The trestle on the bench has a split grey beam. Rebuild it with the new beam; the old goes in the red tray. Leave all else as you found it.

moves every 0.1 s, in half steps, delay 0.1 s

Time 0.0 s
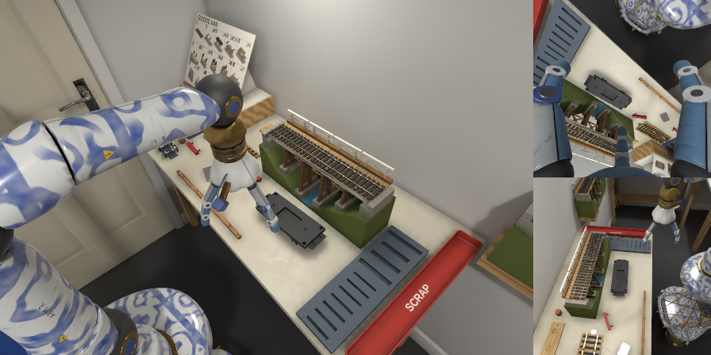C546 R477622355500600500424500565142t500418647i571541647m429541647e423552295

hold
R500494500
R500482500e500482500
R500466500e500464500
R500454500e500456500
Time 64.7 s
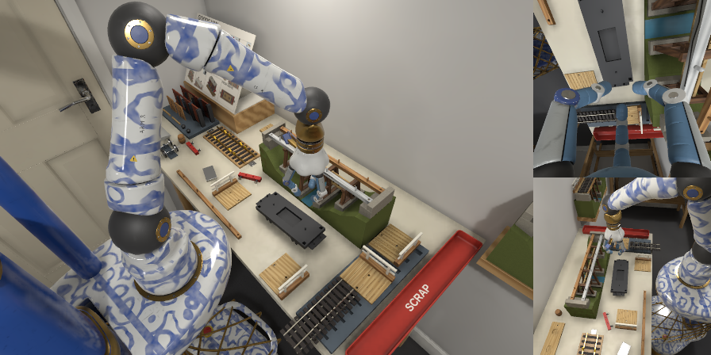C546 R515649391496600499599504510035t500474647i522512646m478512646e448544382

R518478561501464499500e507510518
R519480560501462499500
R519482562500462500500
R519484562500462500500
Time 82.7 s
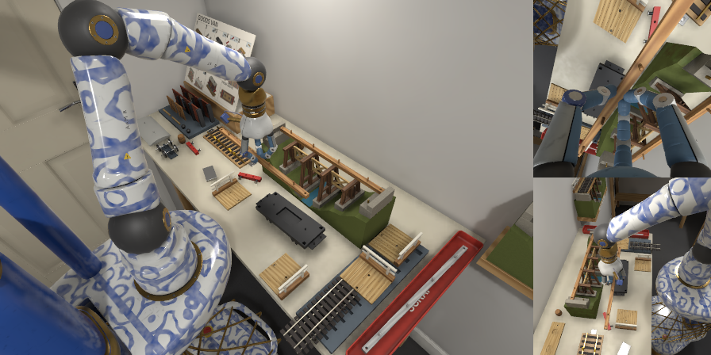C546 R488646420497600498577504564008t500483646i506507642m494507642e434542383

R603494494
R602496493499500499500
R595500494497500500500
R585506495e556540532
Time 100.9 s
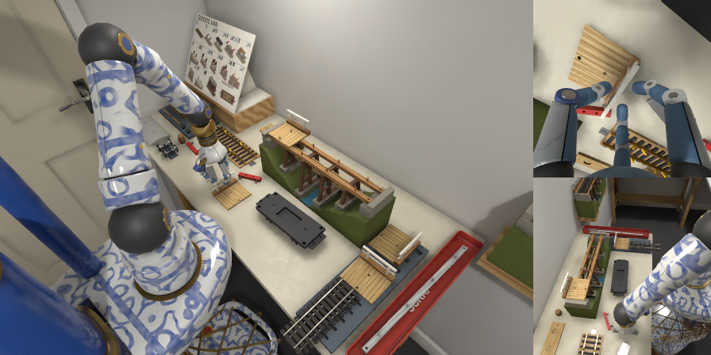C546 R445686437508599490436513576034t500475647i522513647m478513647e421557402

R503530497
R501514499
hold
hold
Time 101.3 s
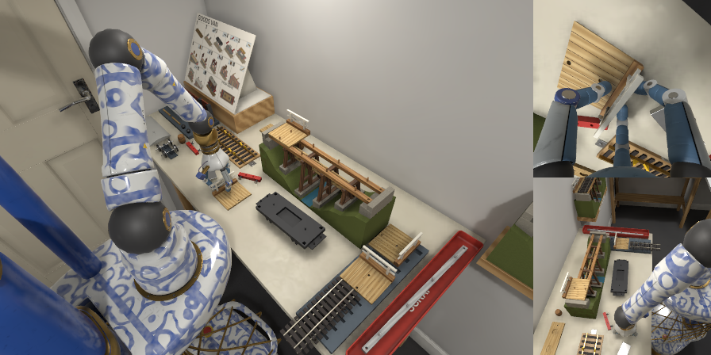C546 R445690437508599490436512576034t500475647i522513647m478513647e421559405

Rt500504500i498499500m502498500
R501500499t500506500i496497500m504497500
Rt500506500
Rt500506500i496497500m504498500
Rt500505499i496498500m504498500
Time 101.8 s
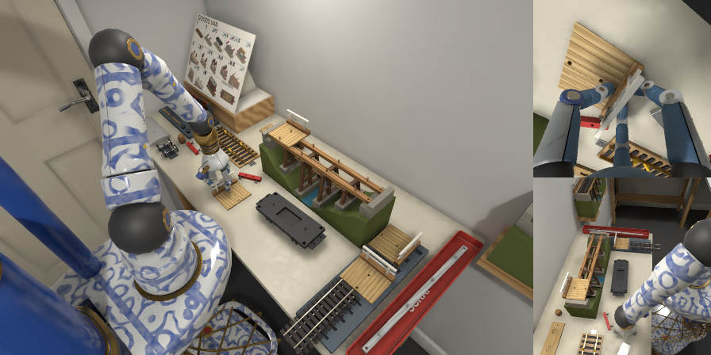C546 R446690436508599490436513576024t500480647i518510647m482510647e422559404

Rt500503499i498499500m501499500
Rt500506497i494497497m505497497
Rt500509496i490494495m509495495
Rt500511495i489493494m511493494
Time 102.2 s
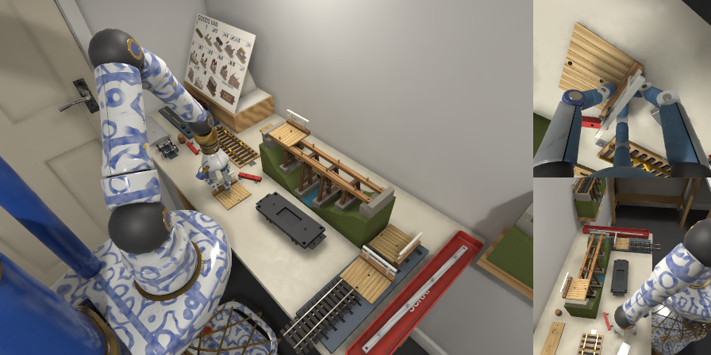C546 R446690437508599490436513576017t500482646i513509645m487509645e421559404

Ri493494496m507494496
Ri497494498m504494498
Ri499493498m502494498
Rm501493498
R500498500
R500488500
R500476497
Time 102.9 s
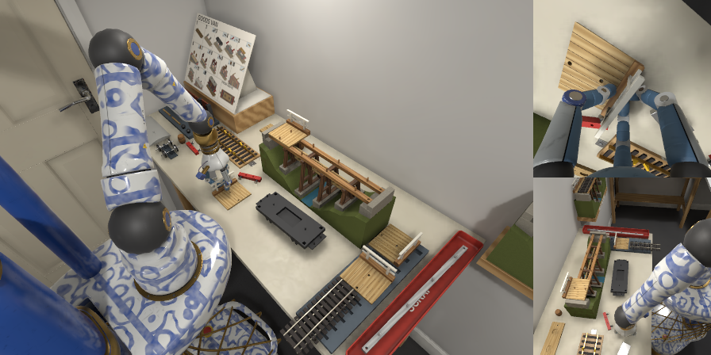C546 R446690437508599490436512576012t500482646i509508644m491508644e422559404

R504466487500502500500t500512495i500492498m500493498
R513456479500506500500
R533440474500518500500t500511496i495495497m505495497
R554428472500528500500
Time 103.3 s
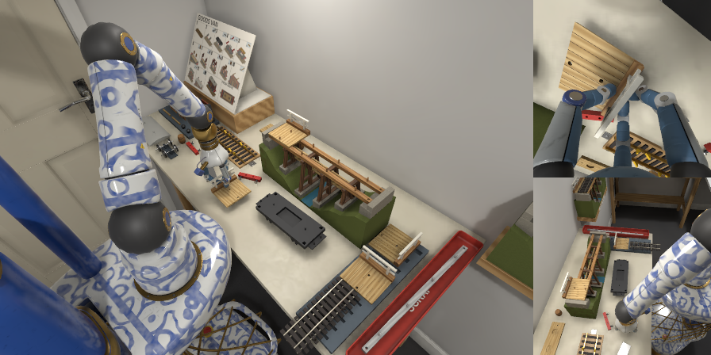C546 R448681433507599490439512579012t500482647i509508644m491508644e423551396

R567428474497534500500
R571434481497538500500
R572442488499538499500e517486480
R575446491499538499500t500509496i498495498m502495498e514492489
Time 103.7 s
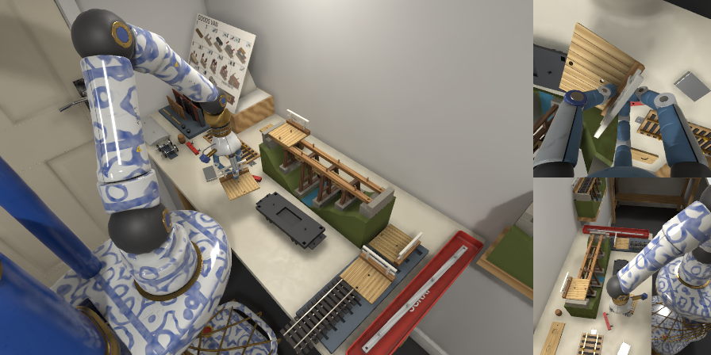C546 R462666429504599489463512592011t500483647i508509644m492509643e428545388

R574450492500538500500
R574452495500538500500t500508496i499495498
R574454495499540499500m501496499
R572456497499540499500
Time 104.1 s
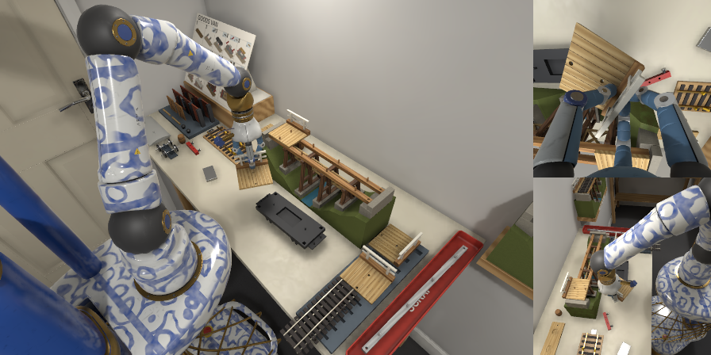C546 R477656428501599488487512598011t500483647i508509644m492509643e432545387

R572458497500538497500t500509496i498495498m502495498
R574460498501538499500t500510495i497494497m503494497
R574462501500538500500i496494497m504494497
R574462501500538500500
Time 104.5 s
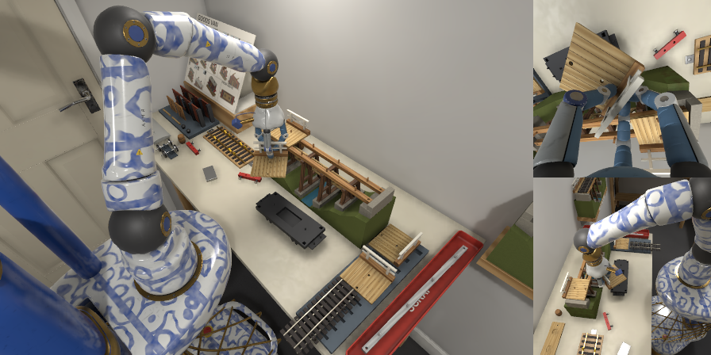C546 R495646427497599488521512597011t500483647i508509643m492509643e440547390

R572466502500538497500
R572470502500538497500e535530527
R572474508500538500500
R571478512500538500500
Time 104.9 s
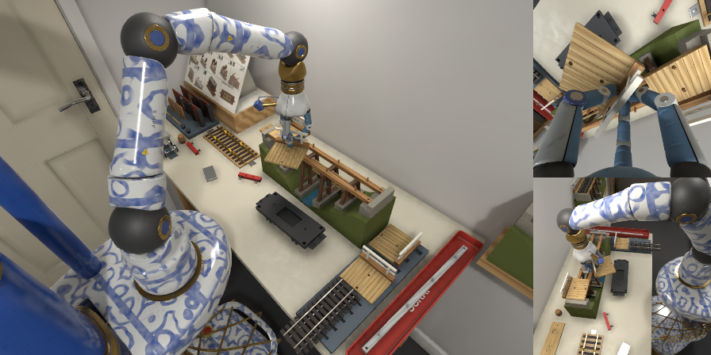C546 R511638428495599489549512587011t500483647i508509643m492508643e449554396

R572488516501538499500
R569502522501536499500
R558522533501530499500
R543538539501522499500
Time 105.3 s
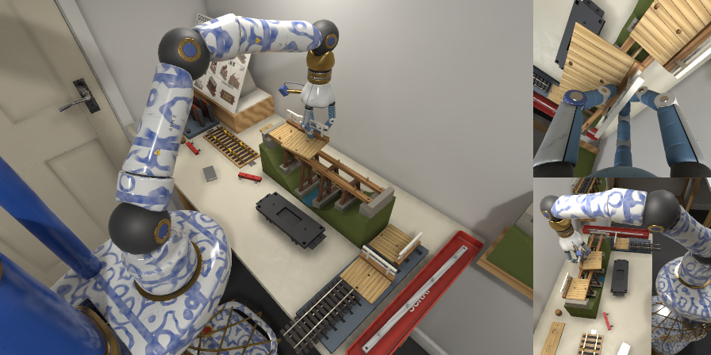C546 R526637433492599491571513569011t500483647i508509643m492508643e462565401

R524538533501514499500
R507530524
R500516511
hold
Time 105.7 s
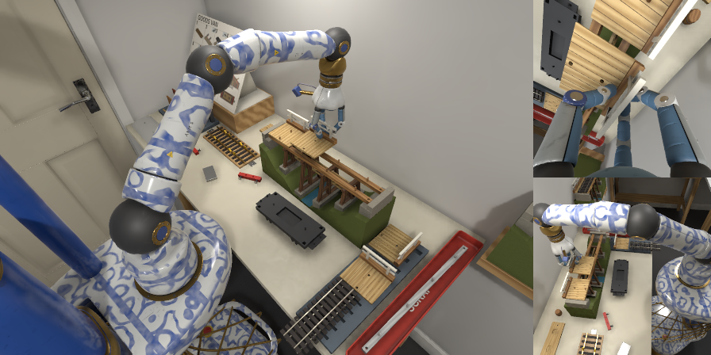C546 R530644439491599492577512563011t500483647i508509643m492508643e466572404

hold
hold
R499500501
R496502504
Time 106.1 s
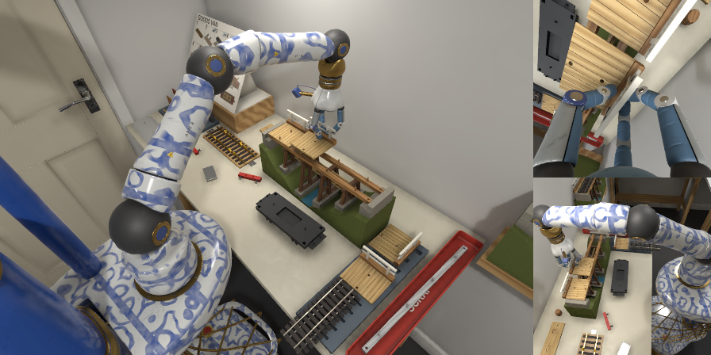C546 R530645439491599492577512563011t500483647i508509643m492508643e466572404

R494504506497500500500
R496504507
R497506506499500501500
R499508501
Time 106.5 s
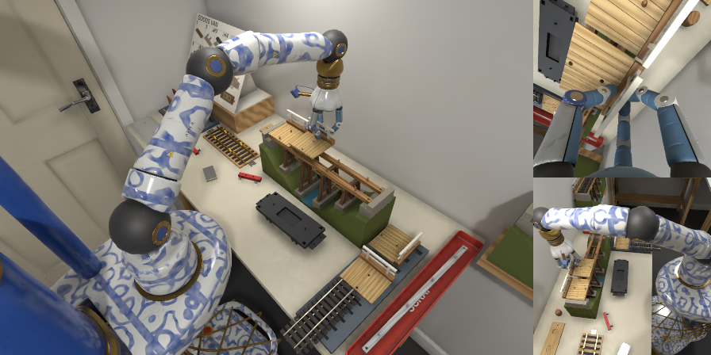C546 R529646441491599491577513563011t500483647i508509643m492508643e466573405

R499508499
R499508499
R500510500
R500510500
